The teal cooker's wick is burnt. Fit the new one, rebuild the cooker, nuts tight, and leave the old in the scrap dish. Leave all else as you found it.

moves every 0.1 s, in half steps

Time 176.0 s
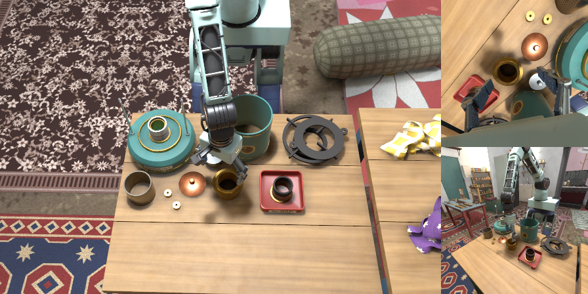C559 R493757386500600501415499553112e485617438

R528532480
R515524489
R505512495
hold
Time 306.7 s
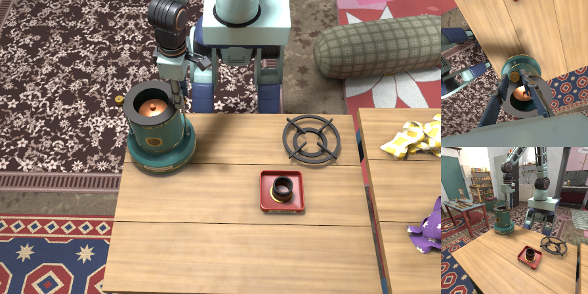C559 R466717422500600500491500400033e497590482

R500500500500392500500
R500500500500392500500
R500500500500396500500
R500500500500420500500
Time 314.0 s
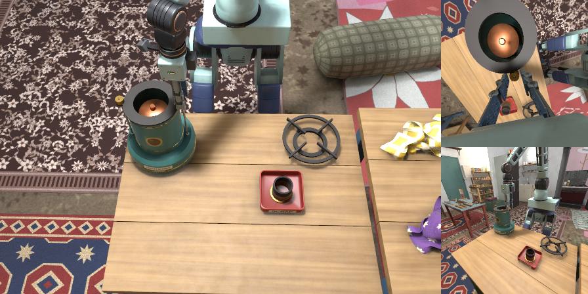C559 R466717422500600500502500600033e502590478

R500500500500392500500
R498500500500390500500
R500500502500390500500
R500500500500392498500
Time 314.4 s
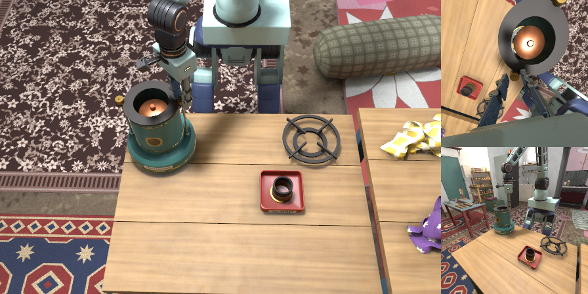C559 R466717422500600500427500568033e500590479

R500500500500392498500
R500500500500390500500
R500500500500392500500
R500500500500392500500
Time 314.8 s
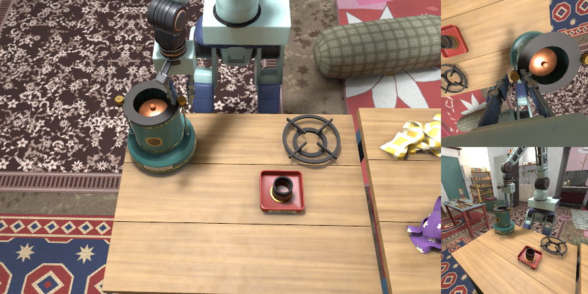C559 R466717422500600500400500492033e499590480

R498500500500392500500
R500500500500390500500
R500500500500388500500
R500500500500392500500
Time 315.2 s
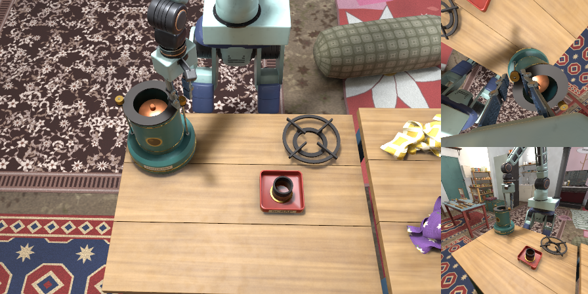C559 R466717422500600500439500421033e497590481

R500500500500392498500
R500500500500390498500
R500500500500392500500
R500500500500390500500
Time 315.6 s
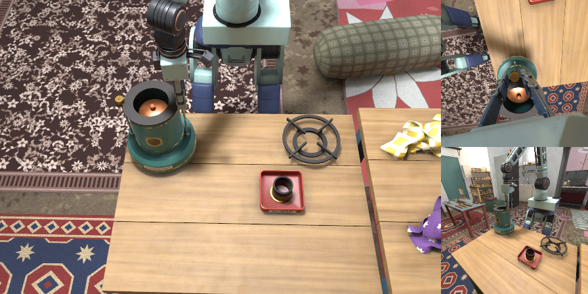C559 R466717422500600500518500402033e496590481

R500500500500390500500
R500500500500392500500
R500500500500410500500
R500500500500432500500
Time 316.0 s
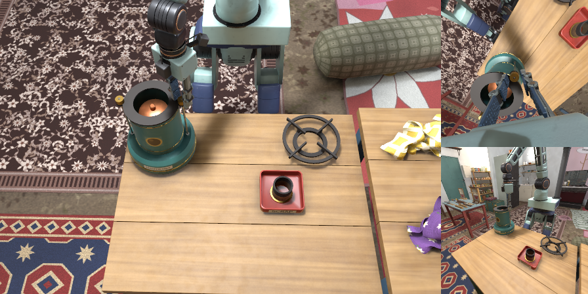C559 R466717422500600500579500438033e495590482

R500500500500464500500
R500500500500488500500
hold
R500500500500500500467
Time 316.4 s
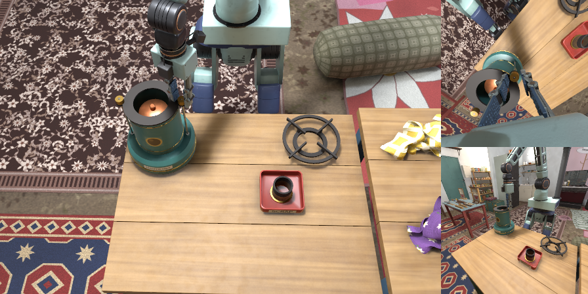C559 R466717422500600500585500447033e495590482

hold
hold
hold
hold
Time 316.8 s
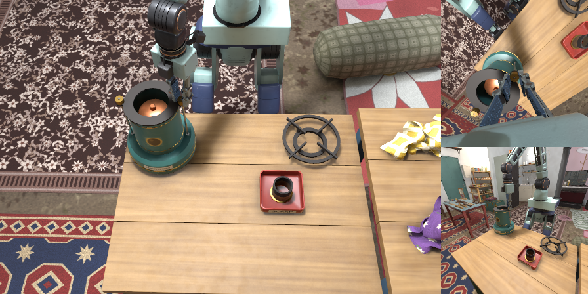C559 R466717422500600500585500447022e495590482

hold
R500500500500504500500
R500500500500522500500
R500500500500546500500
